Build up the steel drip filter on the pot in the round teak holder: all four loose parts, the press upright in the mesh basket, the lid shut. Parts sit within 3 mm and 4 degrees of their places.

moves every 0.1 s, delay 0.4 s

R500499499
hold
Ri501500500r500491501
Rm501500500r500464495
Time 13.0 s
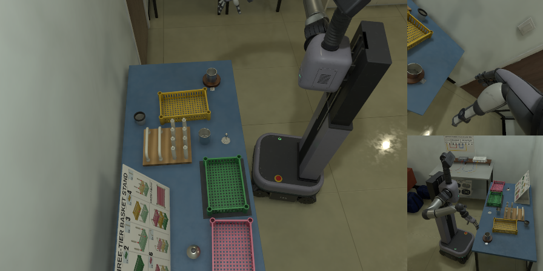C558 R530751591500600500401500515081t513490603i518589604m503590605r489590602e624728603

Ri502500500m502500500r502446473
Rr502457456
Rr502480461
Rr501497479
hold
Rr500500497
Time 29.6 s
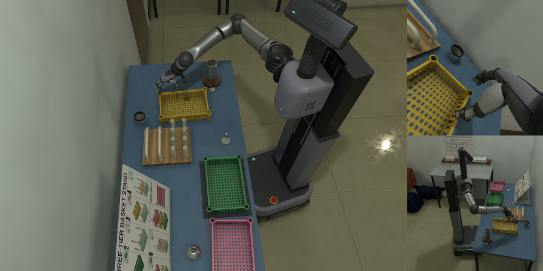C558 R452803508501600500400501493068t513498604i520579605m505579605r492534555e538739552

R452512463500496501500
R456514466500496501500
R467518474500497501500
R480517484500498501500
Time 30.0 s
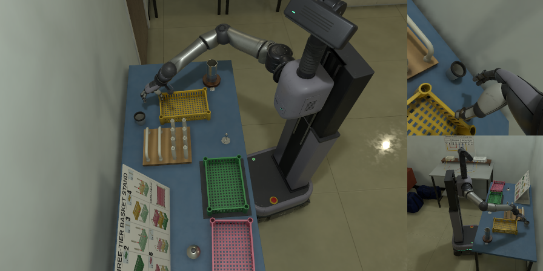C558 R434806494501600500401501488068t513498604i520579605m505579605r492534555e521741536

R491512493
hold
hold
hold
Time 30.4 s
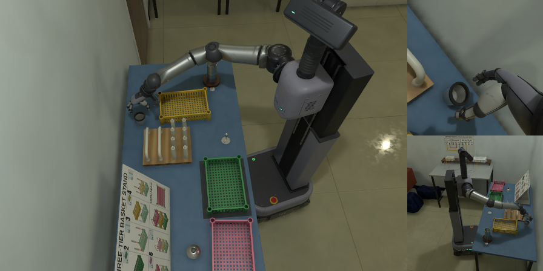C558 R419812482501600500401501483068t513498604i520579605m505579605r492534555e510746514

hold
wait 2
R502498501
hold
R502498501
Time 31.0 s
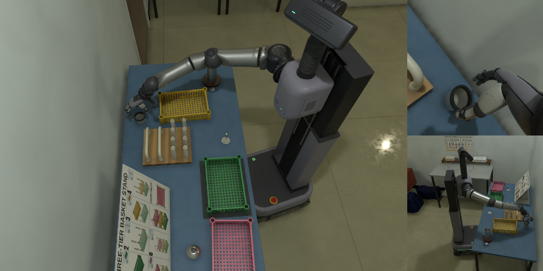C558 R418814481500600500402500483068t513498604i520579605m505579605r492534555e509750508

hold
hold
R501500500
R501506500
R501513499
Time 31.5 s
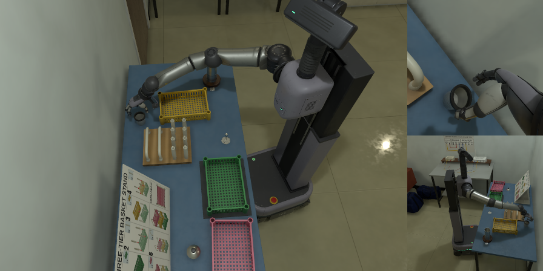C558 R418814482500600500402500483068t513498604i520579605m505579605r492534555e509749509

R501517499
R501517499
R501511500
hold
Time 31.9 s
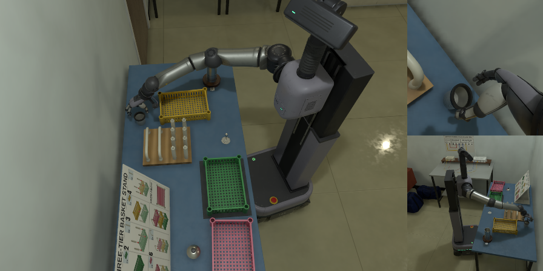C558 R418816482500600500402500483068t513498604i520579605m505579605r492534555e509750508

hold
hold
Rt500504500i500495500m500496500
Rt500512500i500487500m500488500
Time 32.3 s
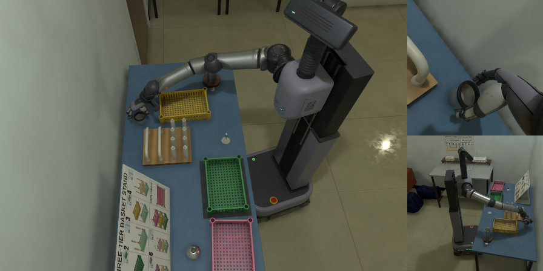C558 R418821482500600500402500482068t513498604i520579605m505579605r492534555e509754505

Rt500512500i500487500m500488500
Rt499510500i500495500m500495500
Rt500502500i500499500m500500499
Rt500508500i499497500m500497499r500500499
Rt501514500i499493500m500493499r500500497
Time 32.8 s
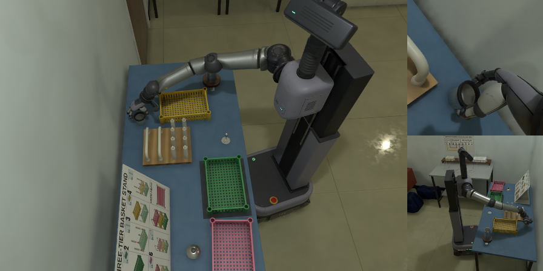C558 R418821482500600500402500483054t513505605i520571605m505572605r492534555e510754505

Rt501515499
R501497499t501515499i499492499m500493499
R501489499r500500498
R502479501m500492499r500500498
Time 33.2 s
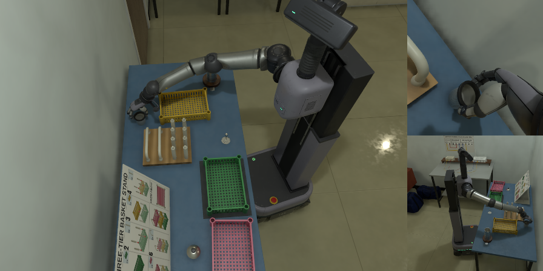C558 R418821482500600500402500483053t513506605i520571605m505571605r492534555e510754505

R510467507500502500500r500500498
R521461515500505500500e510471550
R534463525500507500500m500493499r500501498e521472563
R543469531500508500500
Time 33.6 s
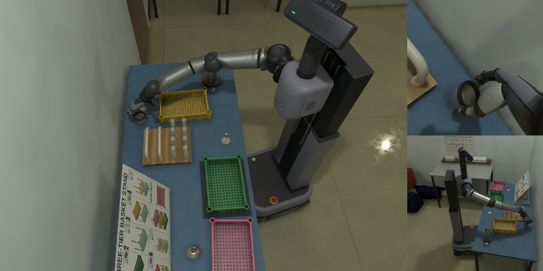C558 R418820482500600500402500483051t513506605i520570605m505571605r492534552e509753505

R549475535500508500500
R551479536500508499500r500501498
R551481537500508499500
R551482537500508499500
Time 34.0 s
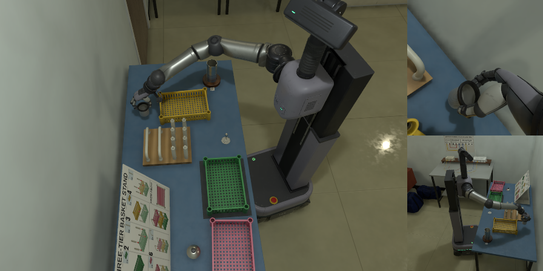C558 R426807488500600500401500489051t513506605i520570605m505570605r492534549e513744521

R551482537500508499500
R550482537500508499500
R550482537500508499500
R550482537500508499500
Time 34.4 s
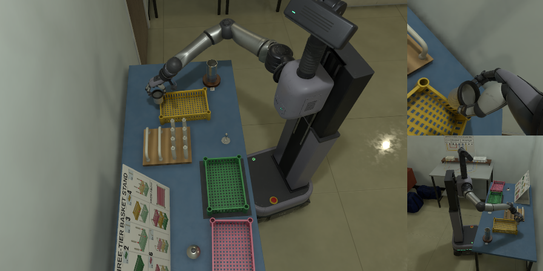C558 R444799502499600500400499499051t513506605i520570605m505570605r491536547e526738542

R550482538500508500500
R550482538500508500500e560507518
R550482538500508499500e561504513
R550483538501508499500e560504507
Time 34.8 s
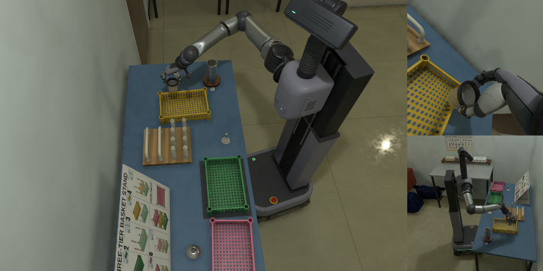C558 R464792517500600500401500511051t513506605i520570605m505570605r492536547e549739558

R550485538501508499500
R551488538501508499500
R551492539500508499500
R550495538500508499500
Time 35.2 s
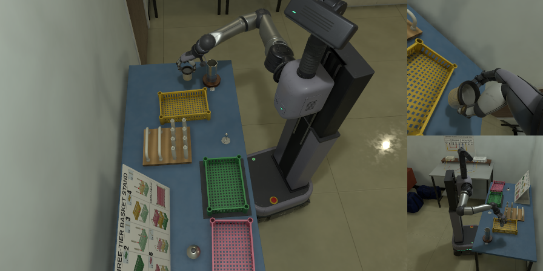C558 R480787529499600499402499520051t513506605i520570605m505570605r492536547e566741563

R542498531500506499500
R531500523500505499500
R517501513
hold
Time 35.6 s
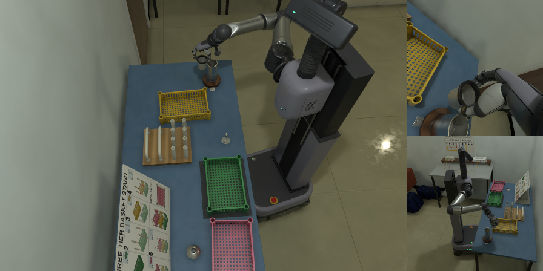C558 R498783544499600500404499530051t513506605i520570605m505570605r491536547e590743563

hold
hold
hold
hold
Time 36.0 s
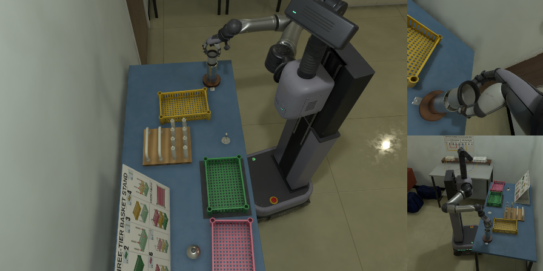C558 R509783552500600499406500535051t513506605i520570605m505570605r491536547e605744558

hold
R498500498
hold
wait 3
R499502499
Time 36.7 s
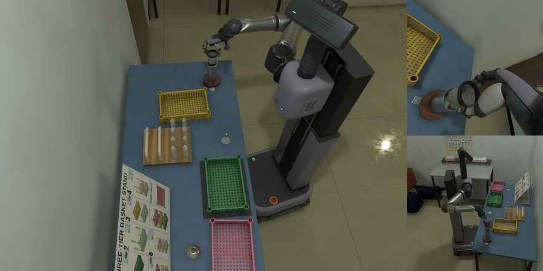C558 R509783552500600500406500535051t513506605i520570605m505570605r492536547e605744558

R499505500
R499507500
R499508500
R499509499
R500510499
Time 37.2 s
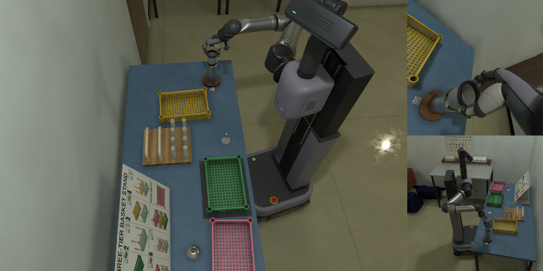C558 R509784552500600500406500535051t513506605i520570605m505570605r492536547e605744558

R500515499
R500520499
R500523499
R499522498
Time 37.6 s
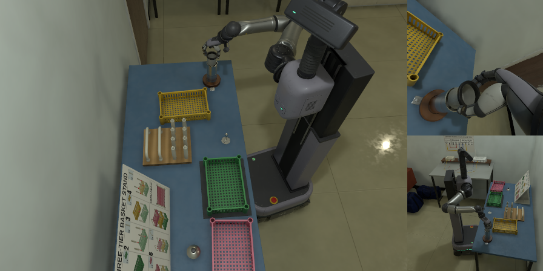C558 R508787552500600500406500535051t513506605i520570605m505570605r492536547e605745558

R500518498
R500512499
R500506499
hold
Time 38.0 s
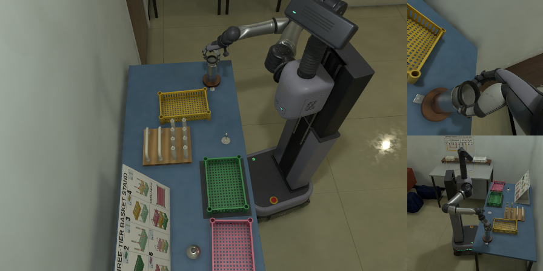C558 R508795552500600500406500535051t513506605i520570605m505570605r492536547e604746558

hold
hold
Rt500508500i500496500m500497500
Rt499500500i500500501m500499500
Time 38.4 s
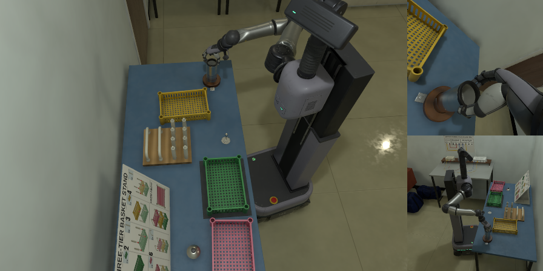C558 R509799552500600500406500535051t513506605i520570605m505570605r492536547e604746558

Rt500499500i500502500m500502500
Rt500497500i500503500m500503500
Rt500497500i500504500m500504500
Rt500494500i500508500m500507500r500499502
Rt500496500r500499504
Rr500499504
Ri500501500r500499505
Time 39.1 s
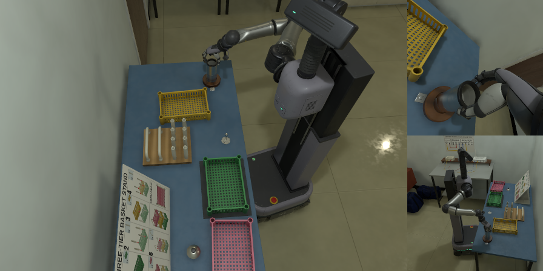C558 R509799552500600500406500535057t513503605i520573605m505573605r491536547e604746558

Rr500499504
R499496499r500500503
R499489499r500500502
R500484499
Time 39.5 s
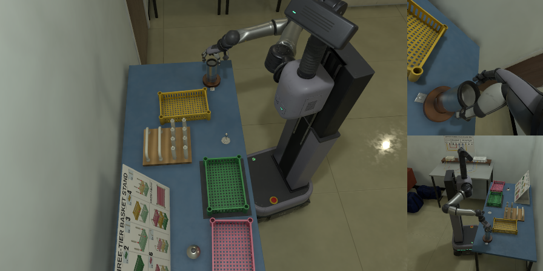C558 R509799552500600500406500535068t513499605i520580605m505579605r492534552e604746558

R500482499
R500486499
hold
hold
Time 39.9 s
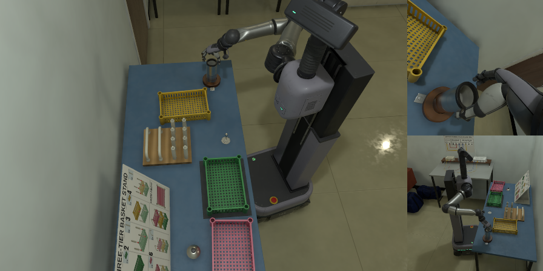C558 R508796552500600500406500535068t513499605i520580605m505579605r492534555e604746558

hold
hold
B500506496
B499516489
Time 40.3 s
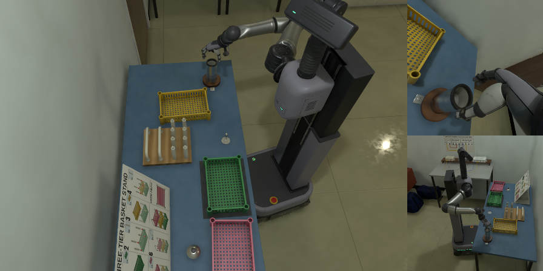C558 R508792552500600500406500535068t513499605i520580605m505579605r492534555e605745558

B499528481
B499538473
B499547467
B500555462
B500560457
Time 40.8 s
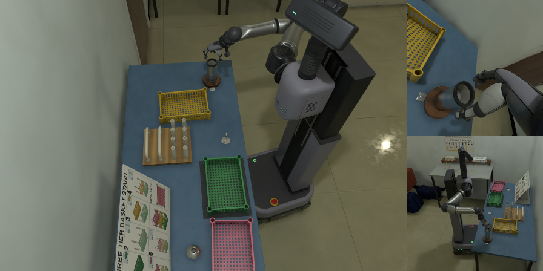C558 R512793551500600499407501537068t513499605i520580605m505579605r492534555e607745555

R499499498 B500564454
B500565454
B500565454
B500562456
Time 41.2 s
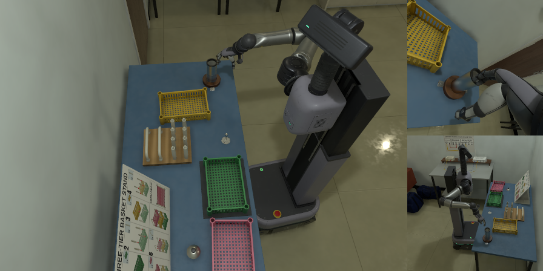C558 R529792539500600499412500547068t513499605i520580605m505579605r492534555e623745536

B499558459
B499551463
B499543469
B500534476
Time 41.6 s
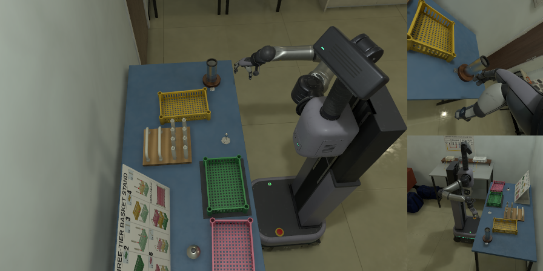C558 R549792522500600500419500559068t513499605i520580605m505579605r492534555e641745506

B500523484
B500512492
hold
hold
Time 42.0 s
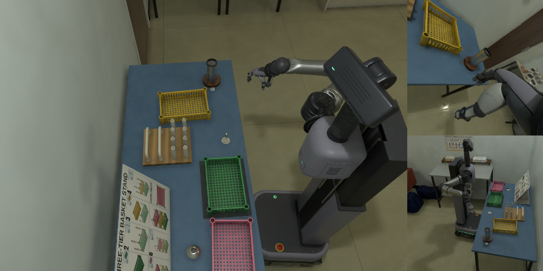C558 R563792507500600500426500567068t513499605i520580605m505579605r492534555e654745480

hold
hold
R499498497501500500500
hold
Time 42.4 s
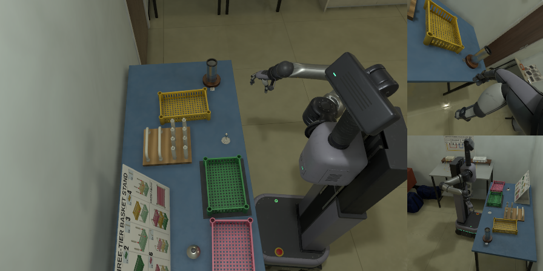C558 R565792504500600500427500568068t513499605i520580605m505579605r492534555e656745473

hold
R497500498
R487503493500497500500
R473506486500494500500
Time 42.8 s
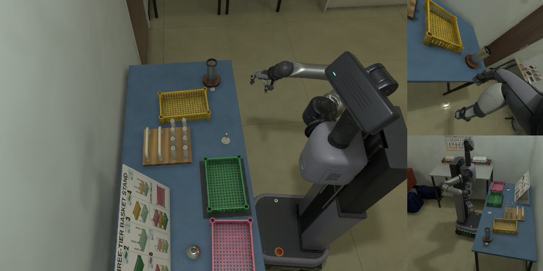C558 R565792504500600500427500568068t513499605i520580605m505579605r492534555e656745473

R459510479500491500500
R450513473500489500500
R447514468500488500500
R449515464500487500500
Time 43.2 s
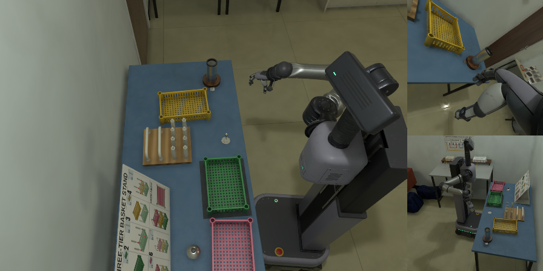C558 R563793503500600500426500567068t513499605i520580605m505579605r492534555e655745474

R455515458500487500500
R461515452500487500500
R469514446500487500500
R476514442500487500500
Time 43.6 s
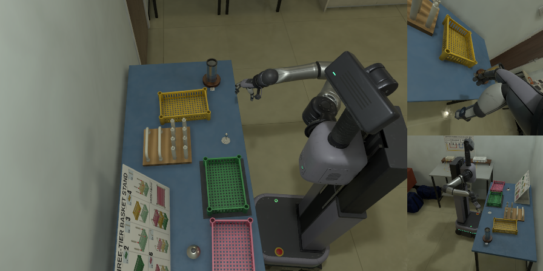C558 R545798493500600500417500556068t513499605i520580605m505579605r492534555e642745484

R481516441500488500500
R484519443500488501500
R488522455500490501500
R492521470500492500500
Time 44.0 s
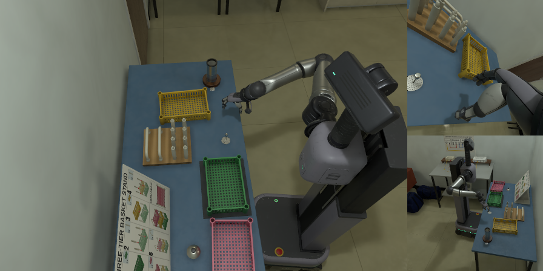C558 R532803476500600500409500542068t513499605i520580605m505579605r492534555e624743492

R496514485
hold
R500501498
hold
